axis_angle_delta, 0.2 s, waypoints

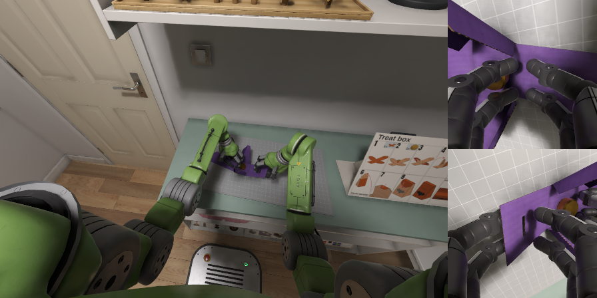R 492 -112 865, 11 33 -94, 29 89 35, 23, tips 19 -19 147, 18 20 147, -18 20 147, -18 -20 147. L 536 15 824, -11 -35 -93, 29 88 -37, 8, tips 19 11 146, 18 -12 147, -18 -11 146, -18 12 147. Base. Camera 105 10 1533, 58 9 -81, 15 -99 0

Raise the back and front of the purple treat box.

right position: 0.4 1.0 1.6; rotation: -0.46 0.88 0.05 0.5; gripper: 1.4; thumb: 0.0 0.6 0.0; index: 0.0 -0.5 0.0; middle: 0.0 -0.5 0.0; ring: 0.0 0.6 0.0
left position: -0.1 0.0 -0.4; rotation: -0.56 0.79 0.25 0.1; gripper: 1.3; thumb: -0.1 0.6 0.3; index: 0.0 0.0 -0.1; middle: 0.0 0.0 0.1; ring: 0.0 0.1 0.0
base: 0.0 0.0 0.0
